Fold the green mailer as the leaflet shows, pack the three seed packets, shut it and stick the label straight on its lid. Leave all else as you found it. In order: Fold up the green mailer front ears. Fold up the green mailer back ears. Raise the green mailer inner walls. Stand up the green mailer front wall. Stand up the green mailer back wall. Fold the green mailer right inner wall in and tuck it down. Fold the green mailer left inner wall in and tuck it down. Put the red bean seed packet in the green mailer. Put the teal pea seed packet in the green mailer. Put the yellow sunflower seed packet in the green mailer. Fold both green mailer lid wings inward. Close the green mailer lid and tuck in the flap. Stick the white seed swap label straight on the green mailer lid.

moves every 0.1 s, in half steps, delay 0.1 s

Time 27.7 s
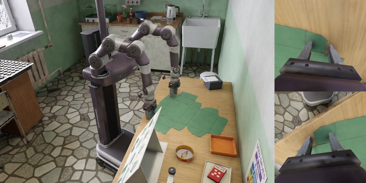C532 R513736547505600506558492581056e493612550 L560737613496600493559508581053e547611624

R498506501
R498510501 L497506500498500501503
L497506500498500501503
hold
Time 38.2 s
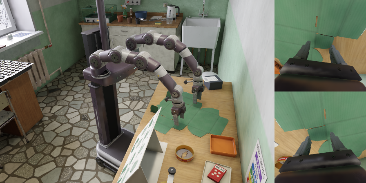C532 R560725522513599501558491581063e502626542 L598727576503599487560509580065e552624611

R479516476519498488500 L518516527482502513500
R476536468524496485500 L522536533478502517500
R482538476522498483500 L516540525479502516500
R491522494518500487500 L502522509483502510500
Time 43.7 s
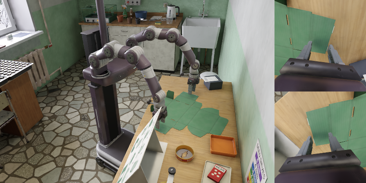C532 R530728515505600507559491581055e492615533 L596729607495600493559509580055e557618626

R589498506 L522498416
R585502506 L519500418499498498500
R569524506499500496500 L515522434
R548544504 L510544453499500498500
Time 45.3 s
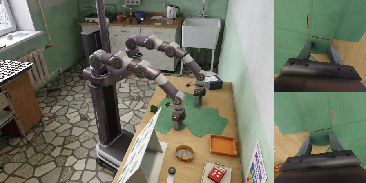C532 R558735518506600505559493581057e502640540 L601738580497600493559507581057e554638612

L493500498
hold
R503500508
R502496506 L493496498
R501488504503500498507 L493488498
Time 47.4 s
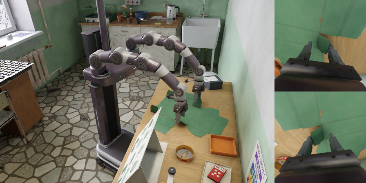C532 R561723524508600505559491581055e503628543 L597726575498600491559509581055e552625609

hold
R491506492504500495500 L504504512494500502500
R479518476510498487500 L516516528485502506500
R472530469517498480500 L522532536477502510500
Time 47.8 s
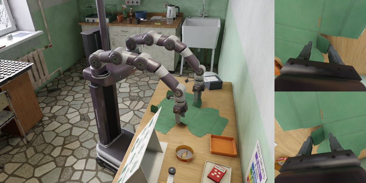C532 R560725522510599507558488581055e502628542 L598726576496599488559512580055e552625610

R474538469518498477500 L520542533473502510500
R485532484516500481500 L508534517476502508500
R501512504512500486500 L495512496484502505500
R509488518507498490500 L485488484488500504500
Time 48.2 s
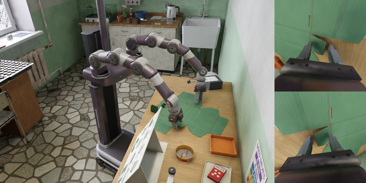C532 R557732517524595519554470579055e497631533 L602734581489595471558530576055e558634619

R510470520508498491500 L482468483489500506500
R510460520511498492500 L482460483489502508500
R511462522511498492500 L483460480489502508500
R516466525510500493500 L479468476490502507500
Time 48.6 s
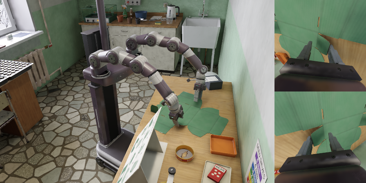C532 R559726521530592526551462577055e496628533 L599728577484592463557539572055e558631620

R519472528508500494500 L477472472494500505500
R521478532 L474478469495500504500
R520486533505500496500 L473486470495502504500
R520494530505500496492 L476494471495502504492
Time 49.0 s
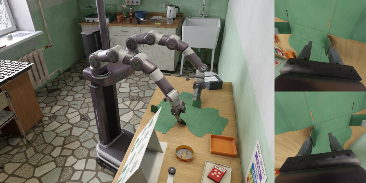C532 R564721528533590530549457575055e497625535 L595723571481589459556544570055e556627618

R520502530505498496500 L476502471495500504500
R520512530503498498487 L476512468497500502489
R517520530502500499500 L476520471
R516526528502500499494 L480526473500500500494
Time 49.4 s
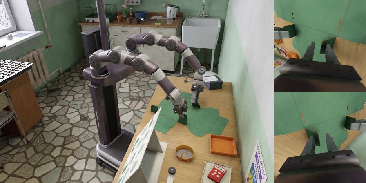C532 R569722534534588533548454574038e499628538 L590724565479588457556546569038e555628615

R515530524 L482530476
R513532520 L483530480
R508530514 L488530487
R502522509 L492522493
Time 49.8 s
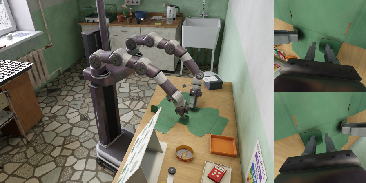C532 R572729539534588533548453574032e501635541 L586731560479588458555546569032e553633611

R501512504 L495510496
R497494500497502502500 L498494501500500497500
R492476493494502505500 L503478508505500496500
R485462484486502508500 L510462517511498492500
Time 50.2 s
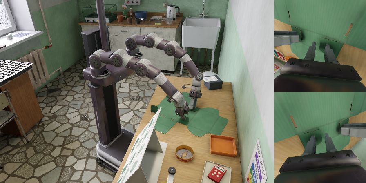C532 R572730539533589532549455575032e502638542 L586732560480589458556545570032e553635611

R477454472481502512500 L517454530518498487500
R468454461480502517500 L524454539524498485500
R462458453481502522500 L532458549526498485500
R457460450478502521500 L531458554525496486500
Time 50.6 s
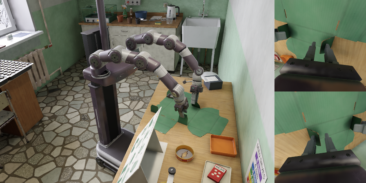C532 R567721532525595520554470578032e502626543 L591724566489595471558530575032e552624611

R449458456478502517500 L524458562524496485500
R434462465481500514505 L514462575520498487505
R415476466490500513500e489470498 L504476589515500494500e506454528
R405492466496500511510 L500494597512500499512
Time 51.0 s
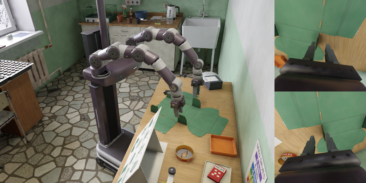C532 R556714524514599506557487581037e499615543 L596716580499599485559513580037e551613614

R403506468499500508500 L499508598510500503500
R410522473502500509507 L497522592508500504507
R414540479502500509500 L493540588507500502500
R421552484 L490554580505500504500
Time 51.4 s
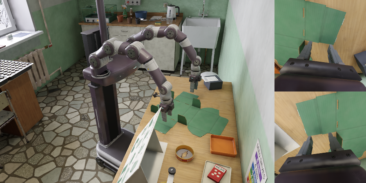C532 R537717517508599506558490581054e492609538 L596719600497600491559509580054e554609622

R423558488501500504500 L488560577
R438546491502500503500 L489546558502500503500
R466522495 L492520529
L498502507502500499500
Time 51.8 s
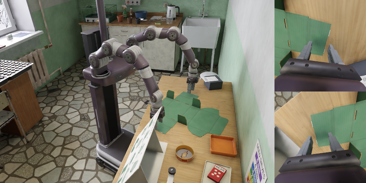C532 R523728515505600507558491581054e488613533 L594730614494600492559510580054e558615630

hold
L497498500
R500512503 L497512500
R499536506 L498536501
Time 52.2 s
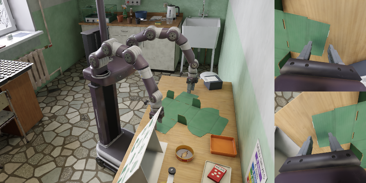C532 R523728514505600507558491581054e488613532 L594730614495600493559509580054e558615630

R499546506500502500500 L498544501
R501534504 L498532501
R500516503 L498516501
hold
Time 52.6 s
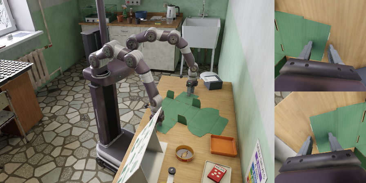C532 R523735515505600507559491580054e490619532 L594737614495600493559508581053e559621630

L497510500498500501503
hold
hold
hold
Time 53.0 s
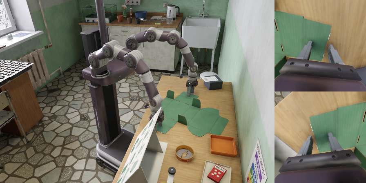C532 R523735515505600506559492580053e490620532 L594737614495600493559508581055e559622629

hold
R503504510 L492506496
R506502515 L487502490
R509502518 L488502487
R506502515 L489502488
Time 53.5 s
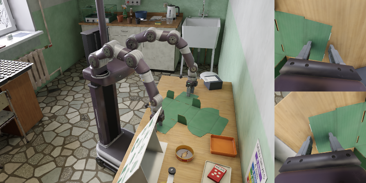C532 R524736516505600506559492580056e490619533 L593737613496600494559508581058e559621629

R504500509 L491502492498500501497
hold
hold
hold
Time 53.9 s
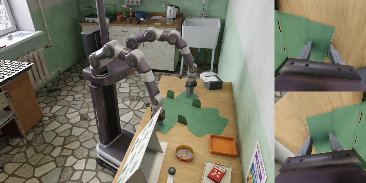C532 R525735518505600506559492580055e491619534 L592737612496600495559507581056e558621627

hold
R502502506 L492500493
R504502509 L491500492
L491500492
hold
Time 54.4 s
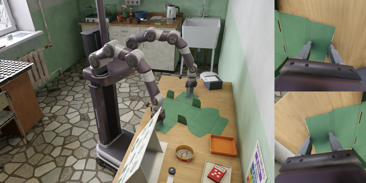C532 R525735518505600506559493580058e491619534 L592737612496600494559507581058e558621627

hold
R502496506 L494494495497500502507
R502488506503498498508 L495488496
R502480506 L492480496
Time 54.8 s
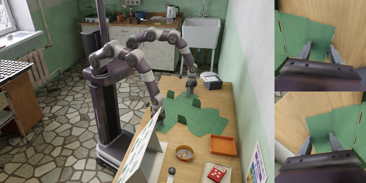C532 R525735518505600506559492580057e491619534 L593737612496600494559507581058e558621627

R503474508502500499500 L489474496
R507466512 L487468490
R509462516 L484464485
R514460522 L480462480
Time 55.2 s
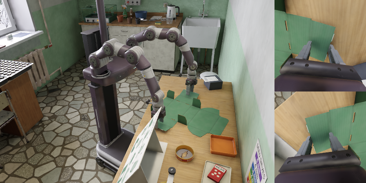C532 R526729519504600506559493580058e491615535 L592731611496600494559507581058e557616627

R518462527 L475462474
R521466532 L472468469
R522474533 L472476469
R515486524 L479488478
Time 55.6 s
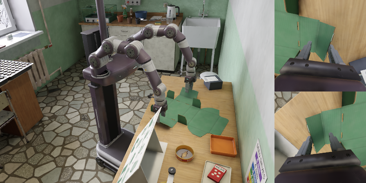C532 R529721524504600505559493580057e491608539 L588723606496600495559507581057e554608625

hold
L492504496497500502500
hold
hold
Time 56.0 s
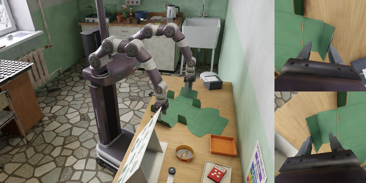C532 R530720526505600506559493580057e491607541 L587722605496600494559507581057e552606623

R483520480508500487500 L511520522490500507500
R467536460510498477500 L527526542484500512500
R465554456511498474500 L520484533
R474560465506500478500 L502434509
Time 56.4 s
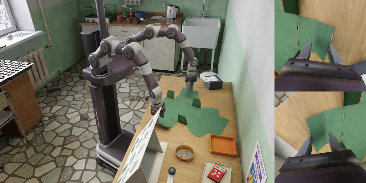C532 R526725520515598511557482580056e488609536 L591725610490599487558516580055e556611628

R480536480502500486500 L474430475503500498500
R488510494 L452458443506500495492
L445490426508500497500
L444510422506500498489
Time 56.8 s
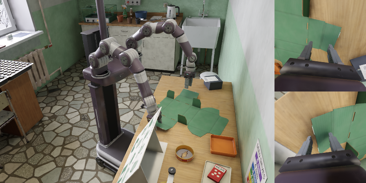C532 R523732517523597513555476580056e483616531 L585713602493599490558512580047e551600626

L444528422
L444538425500500500496
R497498500 L446546428
L448554431497500500496
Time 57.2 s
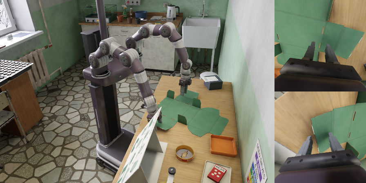C532 R524732517522597513555476580056e483616531 L573720586494600492558510581036e545603613

L460570447
L474580465
L488562484
R502498506502500499500 L495534496
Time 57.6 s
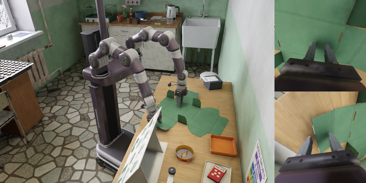C532 R523732516522597513555476580056e483616531 L566735576494599492558510581032e543615603

R510494520508500491500 L498512501
R520484533516498485500
R522462533515498486500
R523440530510498490500
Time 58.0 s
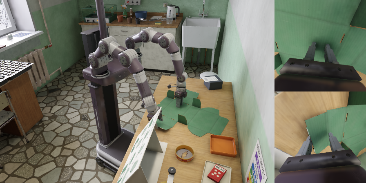C532 R526730521529594520553467578056e482617531 L566737576494600492558510581033e543618602

R525430534510498493500
R527428540509498496492
R536430548510498500500
R542438556512498506484
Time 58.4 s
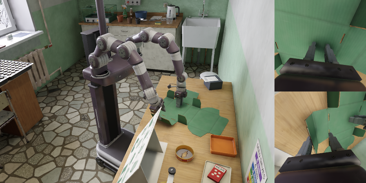C532 R532715528532591526550460577048e481607535 L566737576494600492558510581032e543618602

R548452564513500510500
R553468570512500513492
R558488577
R557506580
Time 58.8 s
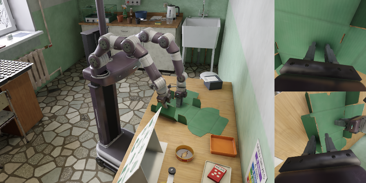C532 R542706542525591533553458573032e486602542 L566737576494600492558510581032e543618602

R554524579
R545530566
R514502522
R481468474500500500500
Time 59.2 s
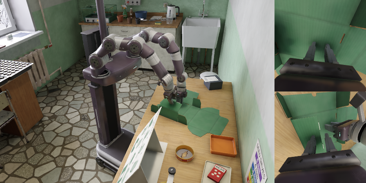C532 R553710557525591534553458574032e494606551 L566737576494600492558510581032e543618602

R463454448494500505500
R460458447486500511500
R472458463479500516500
R488462484478500517500 L498500504
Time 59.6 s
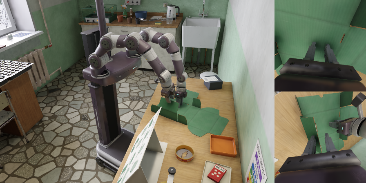C532 R546701547520594527555466576032e490599549 L566737576494600492558510581033e543618602

R502492503482500513500 L503466510
R512524516487500510500 L511428522
R512540523490500507500 L527416540
R512542523489500506500 L537430560500500500503
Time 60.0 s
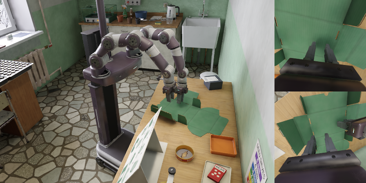C532 R548702549512598516558480579032e492597554 L568727578494599491558511580032e543611605

R512542523489500506500 L547442570
R513544520492500506500 L551450574501500502506
R510546517495500504500 L554462579500500503500
R506548511496500501500 L556478581498500504505
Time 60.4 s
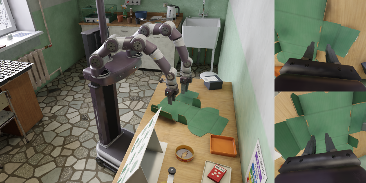C532 R551712553507599510559488580032e498605558 L578716593494599490558512580039e546601616

R502550506 L557490582495500504500
R498552501 L556500581494500505507
R497550500 L546524568490500507500
R497550500 L533550550489500508504
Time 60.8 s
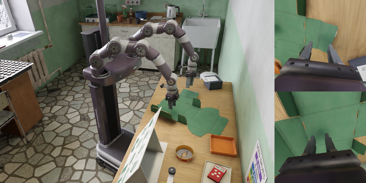C532 R552723555506599509559489580032e501614559 L591715609490598485558518580051e553603629

R497552500500500500500 L518576527487500510500
R497550500 L503584508489500508500
R496536498 L496562498492500503500
R494522499 L494532495496500501500
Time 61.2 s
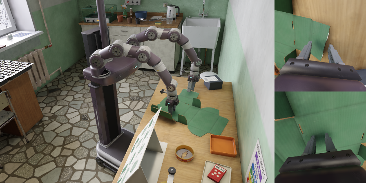C532 R552734555506599509559490580032e503623558 L594731614482596477556529577055e560619636

L484506482494500502500
R496506501 L472492466492500506500
L472466463492500506500
L476442468492500506500
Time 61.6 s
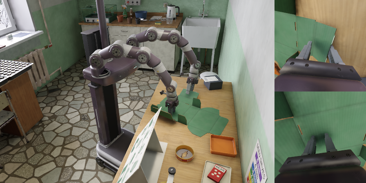C532 R552735554506599508559490580032e504625558 L591732610480594472555534576056e560622635

L473428468492500506500
L471424462492500506493
L464428452494500505500
L457438442495500504491
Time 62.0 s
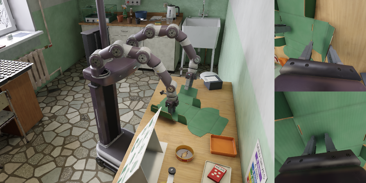C532 R552735554506600508559490580032e504625559 L585717602477592467554540574049e557611633

L451454434
L446468428497500502492
L442486423
L440504420
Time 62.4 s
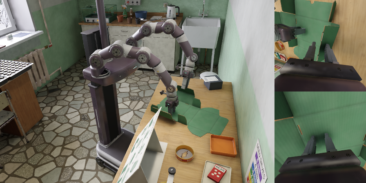C532 R552735554506600508559490580032e504625559 L575708588476591466553542573032e550601626

L442522423
L451530432
L483502478
L516466525502500499500
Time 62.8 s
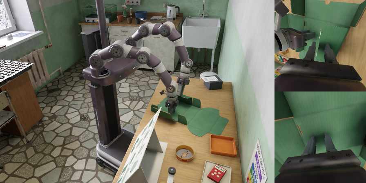C532 R552735554506599508559490580032e504625559 L564712574475591466553542573032e545602615

L536454551508500494500
L537456552514500489500
L525458534519500486500
L512458516521500484500
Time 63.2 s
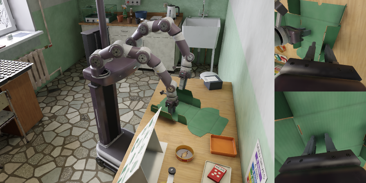C532 R552735554506600508559490580032e504625559 L571703583480594472555534576032e544595619

L505472506514500489500
hold
hold
hold
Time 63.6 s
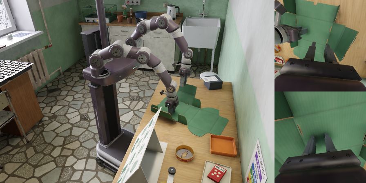C532 R552735554506599508559490580032e504625559 L572699584486597480557524578032e540590619

hold
hold
R499492506498474494500 L486502511501524492500
R503480510493450488509 L475506524501550484510
R505470514492440483500 L469508528500558483500
